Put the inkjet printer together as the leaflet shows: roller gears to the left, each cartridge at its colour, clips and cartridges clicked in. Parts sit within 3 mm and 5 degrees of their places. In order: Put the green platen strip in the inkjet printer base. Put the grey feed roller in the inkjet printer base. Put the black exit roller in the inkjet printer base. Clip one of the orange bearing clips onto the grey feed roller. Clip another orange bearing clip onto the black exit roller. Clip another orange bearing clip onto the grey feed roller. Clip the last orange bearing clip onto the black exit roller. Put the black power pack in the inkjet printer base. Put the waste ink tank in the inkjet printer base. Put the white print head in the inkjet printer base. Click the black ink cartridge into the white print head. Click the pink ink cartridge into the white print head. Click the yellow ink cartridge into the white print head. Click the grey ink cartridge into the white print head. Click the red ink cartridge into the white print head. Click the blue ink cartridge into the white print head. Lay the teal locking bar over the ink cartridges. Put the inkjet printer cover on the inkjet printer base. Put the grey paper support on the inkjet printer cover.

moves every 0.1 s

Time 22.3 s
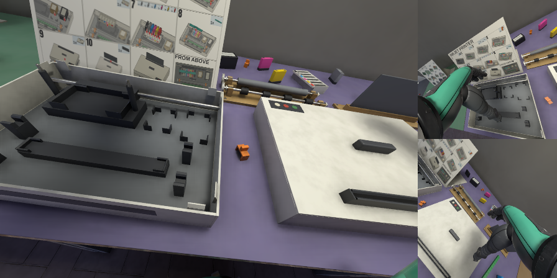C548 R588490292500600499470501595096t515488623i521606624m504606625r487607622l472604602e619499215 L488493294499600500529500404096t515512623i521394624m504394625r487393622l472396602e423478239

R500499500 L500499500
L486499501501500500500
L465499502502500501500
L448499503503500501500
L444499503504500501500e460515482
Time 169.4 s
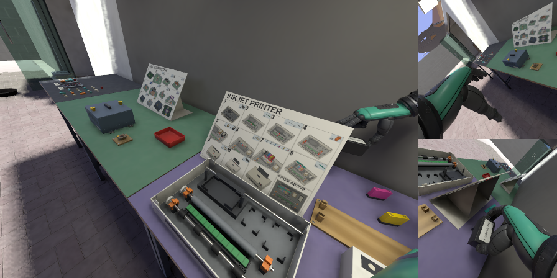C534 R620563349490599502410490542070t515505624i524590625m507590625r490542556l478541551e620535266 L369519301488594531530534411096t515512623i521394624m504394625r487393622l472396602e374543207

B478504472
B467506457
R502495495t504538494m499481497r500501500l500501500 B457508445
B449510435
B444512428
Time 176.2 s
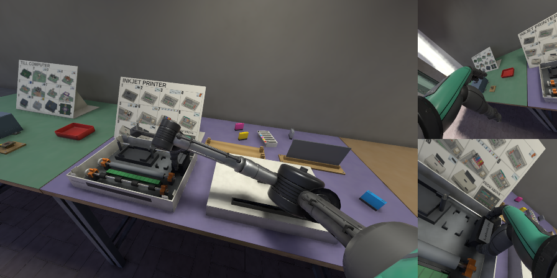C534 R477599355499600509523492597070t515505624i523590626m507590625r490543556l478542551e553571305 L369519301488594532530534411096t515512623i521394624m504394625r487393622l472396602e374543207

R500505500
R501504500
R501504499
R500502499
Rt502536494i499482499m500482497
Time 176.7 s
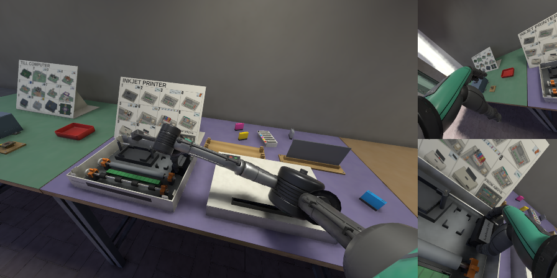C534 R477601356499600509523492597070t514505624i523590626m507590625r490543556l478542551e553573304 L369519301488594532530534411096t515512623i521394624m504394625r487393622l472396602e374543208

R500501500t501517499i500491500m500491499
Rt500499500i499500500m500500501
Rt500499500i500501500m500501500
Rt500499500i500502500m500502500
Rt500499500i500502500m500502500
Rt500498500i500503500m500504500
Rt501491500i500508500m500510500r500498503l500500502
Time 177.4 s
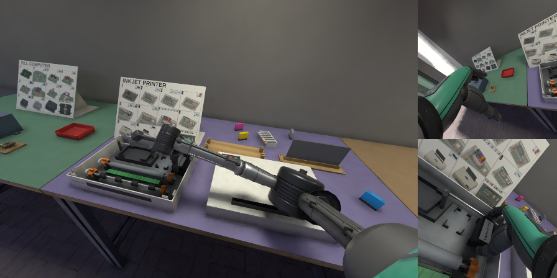C534 R477602356499600509523491597076t514502624i523593625m507592625r490543556l478542551e553573304 L369519301488594532530534411096t515512623i521394624m504394625r487393622l472396602e374543208

Rt501494500i500506500m500511500r500498506l501498505
R501500500m500512500r500498506l501496505
Rt500501500i500499500m500513500r500500503l501498505
Ri500498500m500513499r500500502l500500503
Ri500498500m500513499r500500502l500500503
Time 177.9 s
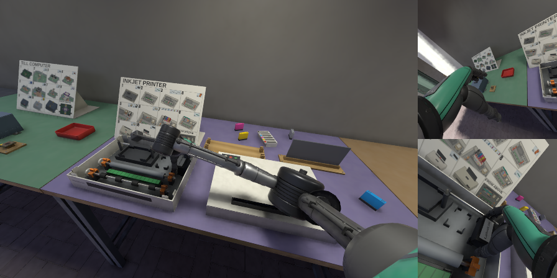C534 R477602355499600509523491597086t515496624i523598626m506595625r490541562l478539557e553573305 L369519301488594532530534411096t515512623i521394624m504394625r487393622l472396602e374543208

Rm500514499
Rm500510499r500500502
Rm500502500r500500502
R501493502m500501500
R501482502m500499500
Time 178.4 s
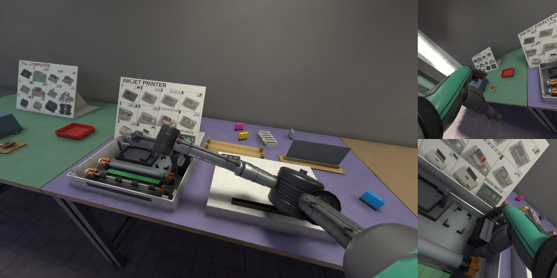C534 R477601355499600509523491597089t515496624i523597625m507603626r490540565l478539559e553573305 L369519301488594532530534411096t515512623i521394624m504394625r487393622l472396602e374543208

R508469505500502500500
R518459509500504500500t500502500m500503499e507483507
R531461514500506500500t500506500i500495500m500495500e516483506
R542470519500507500500t500506500m500488500e524487503
R550483522500508500500t500505500e530493500
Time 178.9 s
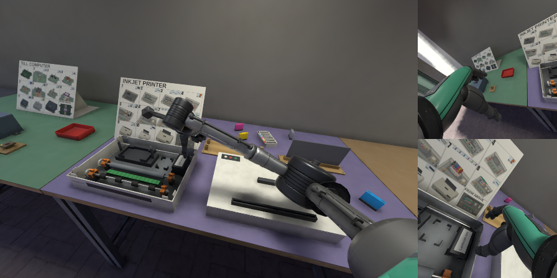C534 R489585361500600509530491595079t515501624i523593625m506598625r490540566l478539559e559566307 L369519301488594532530534411096t515512623i521394624m504394625r487393622l472396602e374544208

R552491524500507500500t500505500i500498500m500499500e532495497
R552496524500507499500t500515500i500492500m500497500r500500498l501500498e532497495
R553497524500507499500t500503500i500499500r500500501l501500500e530496493
R553499524500507500500t500496500i501500500r500500501e529497493
R553498524501508500500i500503500m500499500l500500501e527495492
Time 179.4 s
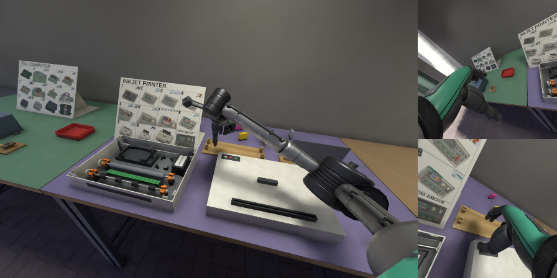C534 R516583374501600509542491590067t515508624i524590626m506590625r490540566l479539559e575563305 L369519301488594532530534411096t515512623i521394624m504394625r487393622l472396602e374543207

R553500524501508499500
R553498523501507499500
R554500520500507499500
R555499518500507500500
R555500517500507500500
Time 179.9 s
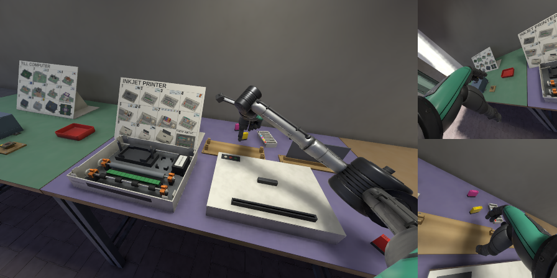C534 R541583384503600509552490585072t515503624i523590626m506590625r490540566l479539560e586561300 L369519301488594532530534411096t515512623i521394624m504394625r487393622l472396602e374544207

R556499515501507499500e521492490
R557499512501507499500
R557498509501507500500
R557499507500508500500
R558499505500508499500
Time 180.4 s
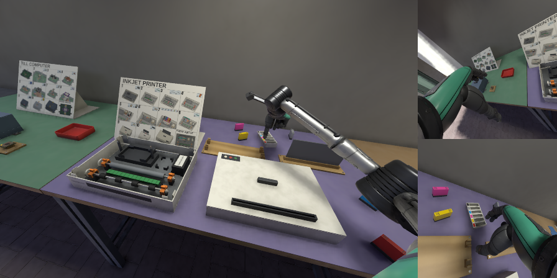C534 R573583391505599509564490577072t515503624i523590626m506590625r490540566l479539560e596557295 L369519301488594532530534411096t515512623i521394624m504394625r487393622l472396602e374544207

R558499503500507499500
R558499502500507499500
R557500501501507499500
R557501500501507499500e513492490
R558502500500507500500e510492492
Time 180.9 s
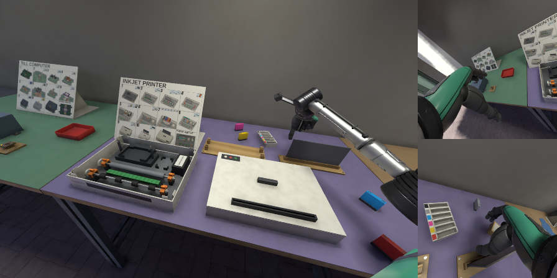C534 R603584392507599509573489568072t515503624i523590626m506590625r490540566l479539560e603554289 L369519301488594532530534411096t515512623i521394624m504394625r487393622l472396602e374544207

R558504500500508500500e506495495
R555512500500508499500e503498496
R551521500500507499500e500502499
R537525501501506499500
R519526500501504499500
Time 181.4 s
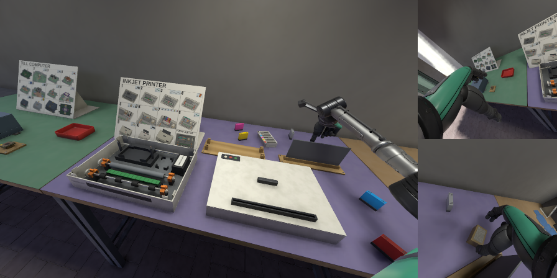C534 R630591392508599507581489558072t515503624i523590626m506590625r490540566l479539560e604553289 L369519301488594532530534411096t515512623i521394624m504394625r487393622l472396602e374543207

R506519500
hold
hold
hold
hold
hold
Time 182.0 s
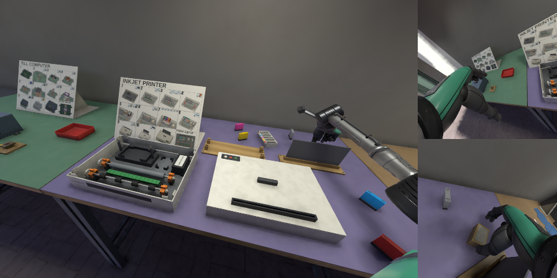C534 R632596392509599508581488557072t515503624i523590626m506590625r490540566l479539560e604555288 L369519301488594532530534411096t515512623i521394624m504394625r487393622l472396602e374543207

R499510499
R499519497501501500500
R500518497
R501510499
hold
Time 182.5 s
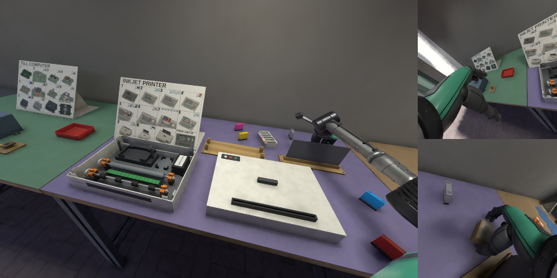C534 R632603391509599509582488556072t515503624i523590626m506590625r490540566l479539560e604556287 L369519301488594532530534411096t515512623i521394624m504394625r487393622l472396602e374543207

hold
hold
Rt500506500i500496500m500495500
hold
Ri500496500m500495500
Rt500505500i500496500m500495500
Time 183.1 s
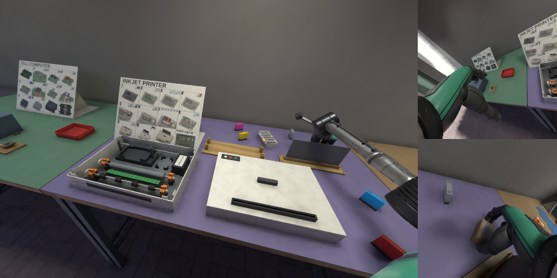C534 R632603392509599509582488556064t515508624i523587626m506586625r490540566l479539560e604557288 L369519301488594532530534411096t515512623i521394624m504394625r487393622l472396602e374543207

Rt500504500i500496500m500495500
Rt500504500i500496500m500495500
Rt500504500i500496500m500495500
Rt500499500i500495500m500500499
Ri500495500m500501500
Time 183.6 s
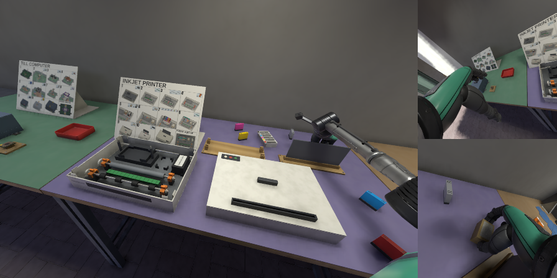C534 R632603392509599509582488556054t515512624i523581626m506581625r490540566l479539560e604557288 L369519301488594532530534411096t515512623i521394624m504394625r487393622l472396602e374543207

Rt500501500i501500500m500499500
Rt501514499i500496499m500493499r500500498l500500499
Rt501525497i499491499m500488498r500500497l501500497
Rt502531494i499486498m500485496
Rt502529494r500500497l501501497
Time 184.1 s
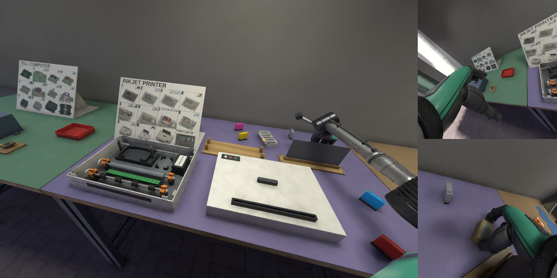C534 R632603392509599509582488556051t515514625i524580625m507580625r490540563l479539557e604557288 L369519301488594532530534411096t515512623i521394624m504394625r487393622l472396602e374543207

Rt502530493i499485498m499484496r500500497l501501497
hold
Rr500500497l500500498
hold
Rr500501497l500500498
R497488500500499500500
R492467500500497500500
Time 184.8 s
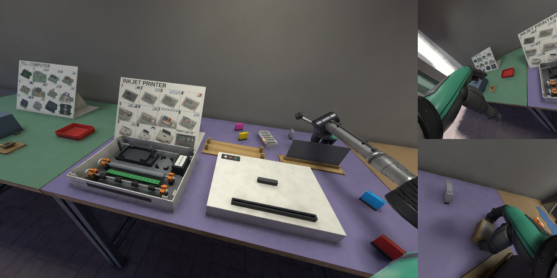C534 R631602391509599508582488556051t516514625i524580625m506580625r490541558l479540553e604556287 L369519301488594532530534411096t515512623i521394624m504394625r487393622l472396602e374543207

R481454500500495500500r500501498l500501499
R466458500500494500500
R453470501500494500500
R447481501500494500500m500484496r499501499l500501499
R444489501500493500500
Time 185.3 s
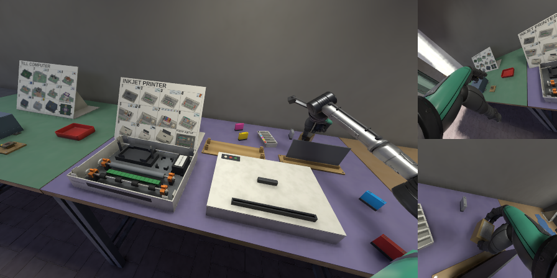C534 R613585392509599510576487564051t516514625i524580625m506580625r490542556l478541551e605553288 L369519301488594532530534411096t515512623i521394624m504394625r487393622l472396602e374543207

R443495501499493501500e491503508
R443497501499494501500
R443498502500494500500
R443499501500493500500
R443499501500493500500
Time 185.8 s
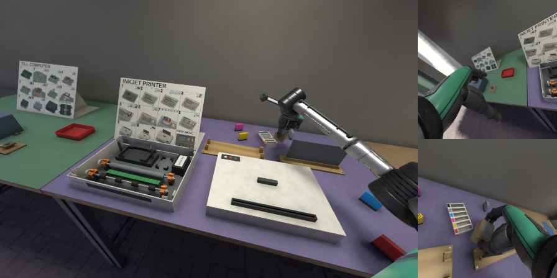C534 R583584393507599511567487573051t516514625i524580625m506580625r490542556l478542551e598557293 L369519301488594532530534411096t515512623i521394624m504394625r487393622l472396602e374544207

R443499500500494500500
R443498499500494501500
R443498497499493501500e479504513
R443499494499493500500
R444499492500493500500
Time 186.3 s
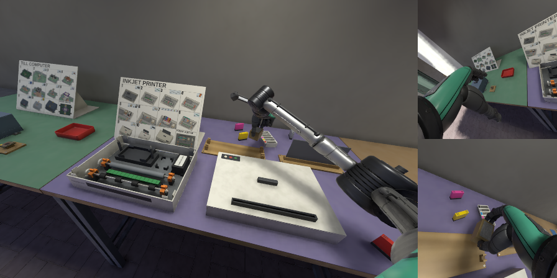C534 R554584391506599510559488580051t516514625i524580625m506580625r490542556l478542551e587559300 L369519301488594532530534411096t515512623i521394624m504394625r487393622l472396602e374543207

R444498491500493500500
R444499488500494500500
R445499486500494501500e475504509
R445499484500494501500e476502508
R446498482500493500500
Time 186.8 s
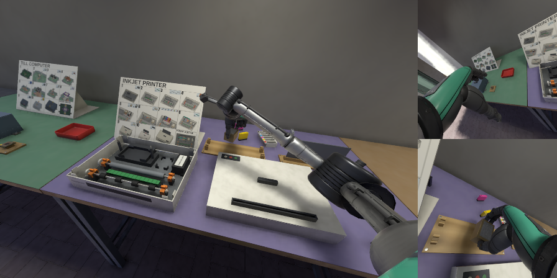C534 R525584385504599511549488586051t516514625i524579625m506580625r490542556l478542551e574562305 L369519301488594532530534411096t515512623i521394624m504394625r487393622l472396602e374543207

R446499481500493500500
R447498480500494500500
R447499479500494500500
R448499479500493500500
R448499479499493500500e468499503
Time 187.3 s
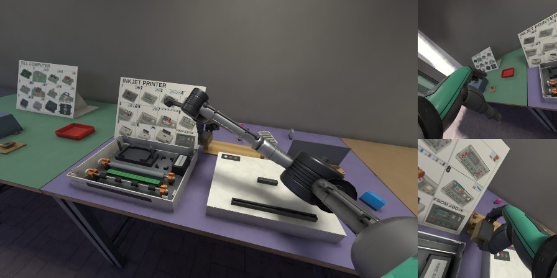C534 R497584375503599512539488591051t516514625i524579625m506580625r490542556l478542551e558564308 L369519301488594531530534411096t515512623i521394624m504394625r487393622l472396602e374543207

R447500479499493500500e467497502
R447501480500494501500
R448504479500494501500
R449510480500493500500
R452518481500493500500
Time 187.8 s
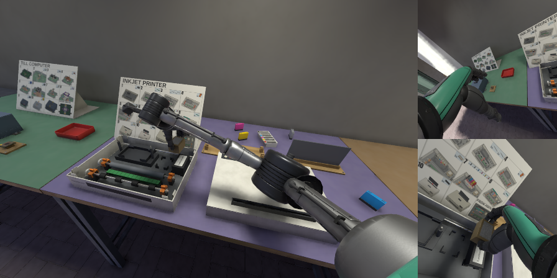C534 R470586364502599511528489595051t516514625i524579625m506580625r490542556l478542551e540563307 L369519301488594532530534411096t515512623i521394624m504394625r487393622l472396602e374543207

R463523485500494500500
R480524492e490508494
R493519497500498501500
hold
R501501500
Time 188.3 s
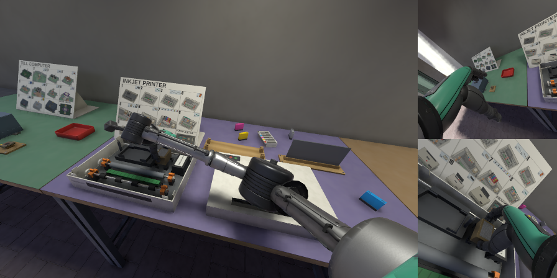C534 R459596360501599511522489597051t516514625i524579625m506580625r490542556l478542551e534566305 L369519301488594532530534411096t515512623i521394624m504394625r487393622l472396602e374543207

hold
hold
R500500500
R501502500
R501504501
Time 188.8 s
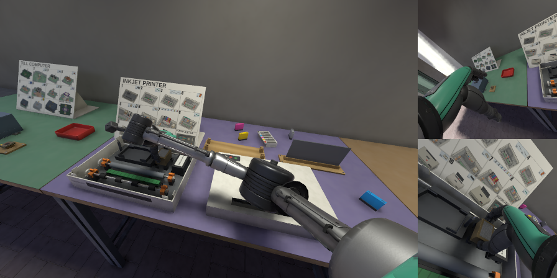C534 R460597360500599511522489597051t516514625i524579625m506580625r490542556l478542551e534567305 L369519301488594532530534411096t515512623i521394624m504394625r487393622l472396602e374543207

R501504501
R501504501
R501505500
R501505500
R500505500501500500500
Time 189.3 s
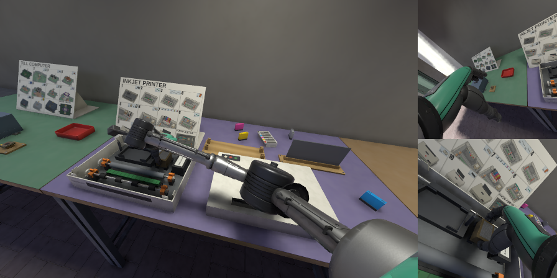C534 R460600361500599511522489597051t516514625i524579625m506580625r490542556l478542551e535568304 L369519301488594532530534411096t515512623i521394624m504394625r487393622l472396602e374543207

R500504500
R500504500
R500505500
R500504500
hold
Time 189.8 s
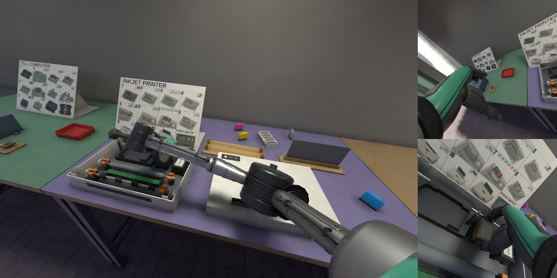C534 R460603361500599512522488597051t516513624i524579625m507580625r490542556l478542551e535569304 L369519301488594532530534411096t515512623i521394624m504394625r487393622l472396602e374544208

Rt501517497i499492499m500492498
Rt500502500i500499500m500499500
Rt500499500i500501500m500501500
Rt500499500i500502500m500501500
Rt500499500i500502500m500502500
Rt500498500i500502500m500502500
Rt500495500i500504500m500505500r500498502l500499501
Rt500496500i500503500m500506500r500498506l501498505
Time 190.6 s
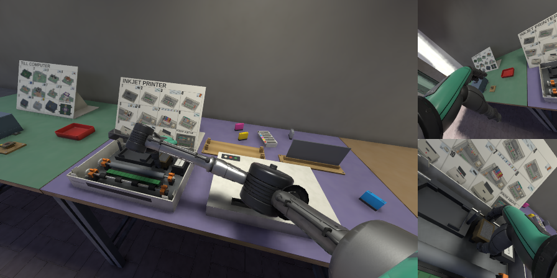C534 R460603361500599512522488597060t516509624i524583625m506583625r490541557l478541551e535569304 L369519301488594532530534411096t515512623i521394624m504394625r487393622l472396602e374543207

Rt500498500i500502500m500506500l500499504
Rt500501500m500506500l500499503
Ri500501500r500500502l500500502
Rr500500502
Rm500505501l501500502
R501500501i500501500m500506501r500500502
Rr500500502l500500502
R501495501r500500502l500500502
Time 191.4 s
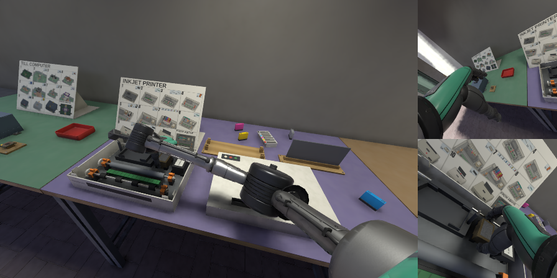C534 R460603361500599512522488597062t516508624i524585625m506585625r490540565l478540558e535569304 L369519301488594532530534411096t515512623i521394624m504394625r487393622l472396602e374544208

R501485501
R508476500499498500500
R523470496499493500500m500497500
R540472494499488500500t499494500i500506500m500502500e550498509
R552480493499486500500t499490500i500510500m500505500e563501504
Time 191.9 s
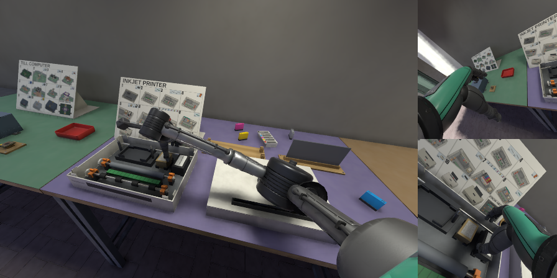C534 R468592359499599511513489599065t515508624i524586625m506589626r490540566l478540559e545567306 L369519301488594532531534411096t515512623i521394624m504394625r487393622l472396602e375543207

R557489492498486500500e567503497
R557495491498486500500e568503490
R557498491498486500500e568500484
R557498491498486499500e567495479
R558499491498486499500
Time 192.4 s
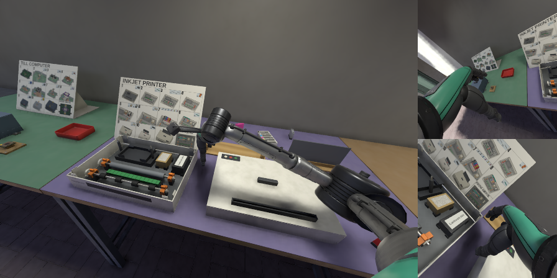C534 R500589354497600509486491599082t514499624i524595625m506595626r490540566l478540559e580567301 L369519301488594532530534411096t515512623i521394624m504394625r487393622l472396602e374543207

R558500492498486500500
R558499492498486500500
R557499491499486499500
R557499491499486499500
R557499491498486500500
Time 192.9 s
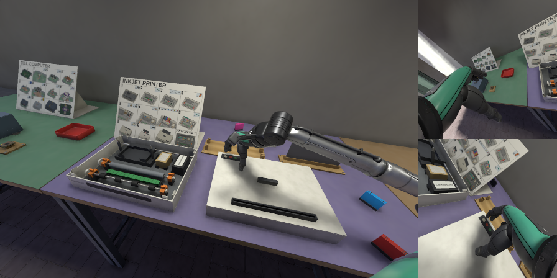C534 R529589350496600506461493592082t514498624i524595625m506595626r490540566l478540559e610554281 L369519301488594532530534411096t515512623i521394624m504394625r487393622l472396602e374543207

R557499491498486500500
R557499491498486500500
R557499492498486499500e513448459
R558498492499486499500e507461463
R558498493499487500500e505476467
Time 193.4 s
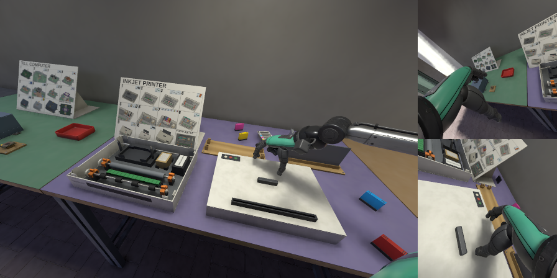C534 R558589345496600503439495579082t514498624i524595625m506595626r490540566l478540559e622526258 L369519301488594532530534411096t515512623i521394624m504394625r487393622l472396602e374544207

R559499493499487500500
R552500493499488500500
R539499494499490500500
R524499496499493499500
R511499498
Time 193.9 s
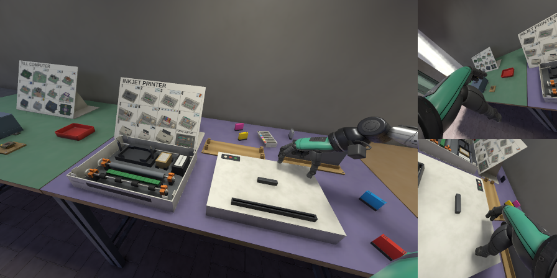C534 R579589342496600502427496568082t514498624i524595625m506595626r490540566l478540559e623523249 L369519301488594532530534411096t515512623i521394624m504394625r487393622l472396602e374544207

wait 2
R500500499500500500500
hold
R500499500
hold
B505500503
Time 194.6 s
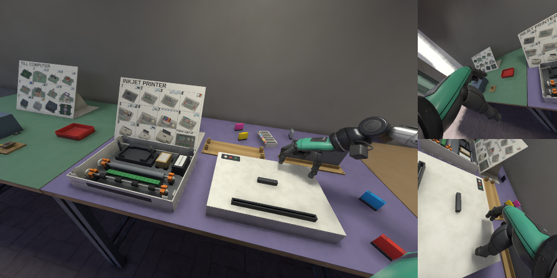C534 R579589342496600501427496568082t514498624i524595625m506595626r490540566l478540559e623523248 L369519301488594532530534411096t515512623i521394624m504394625r487393622l472396602e374544207

B511500506
B518500510
B524500514
B530501517
B534501519
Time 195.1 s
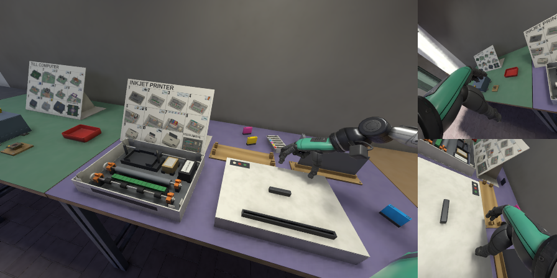C534 R579589342496600502427496568082t514498624i524595625m506595626r490540566l478540559e622523251 L369519301488594532530534411096t515512623i521394624m504394625r487393622l472396602e373544208

B538501522
B541501524
B543501525
B544501525
B545501526
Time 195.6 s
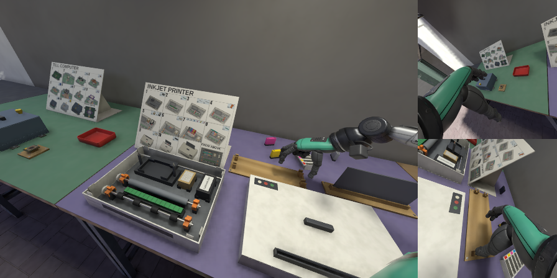C534 R579589342496600501427496568082t514498624i524595625m506595626r490540566l478540559e623523248 L369519301488594532530534411096t515512623i521394624m504394625r487393622l472396602e374543207

B544501525
B541501524
B538501522
B535501520
B530501517
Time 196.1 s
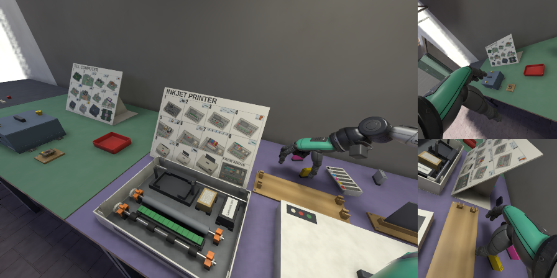C534 R579589342496600501427496568082t514498624i524595625m506595626r490540566l478540559e623523248 L369519301488594532530534411096t515512623i521394624m504394625r487393622l472396602e374543207

B524501514
B518500510
B512500507
hold
hold
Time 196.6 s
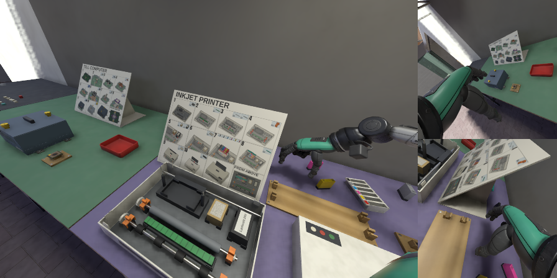C534 R579589342496600501427496568082t514498624i524595625m506595626r490540566l478540559e623523248 L369519301488594531530534411096t515512623i521394624m504394625r487393622l472396602e374543207

hold
hold
hold
R520499498500495500500
R540499494499490499500
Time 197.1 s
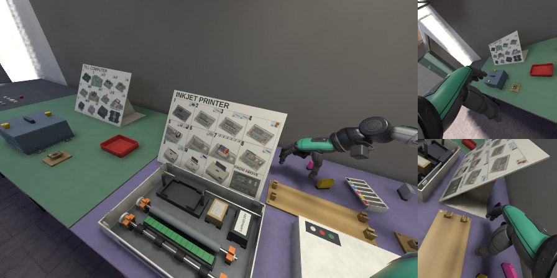C534 R582589341496600501425496566082t514499624i524595625m506595626r490540566l478540559e623523248 L369519301488594531530534411096t515512623i521394624m504394625r487393622l472396602e374543207

R552499492499487499500
R551499492499487500500
R550499493499487500500
R550499493499487499500
R550500493499487499500
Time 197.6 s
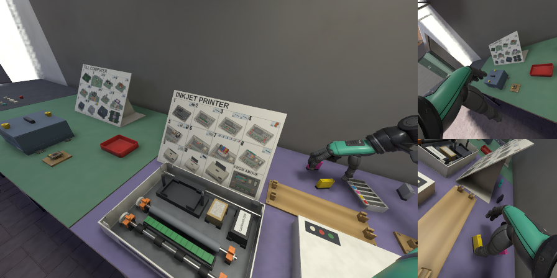C534 R608589338497600500412497548082t514499624i524595625m506595626r490540566l478540559e624527248 L369519301488594532530534411096t515512623i521394624m504394625r487393622l472396602e374544207

R550500493499487499500
R550502493499487499500
R550503493499488499500
R550506493499488498500
R546510493499488498500
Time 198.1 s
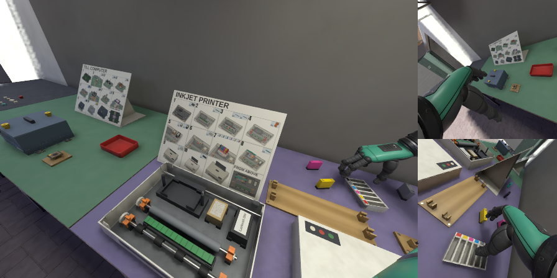C534 R631590335497600499404498529082t514499624i524595625m506595626r490540566l478540559e622534259 L369519301488594532530534411096t515512623i521394624m504394625r487393622l472396602e374544207

R531514495499491499500
R516516497499494499500
R506511499
hold
hold
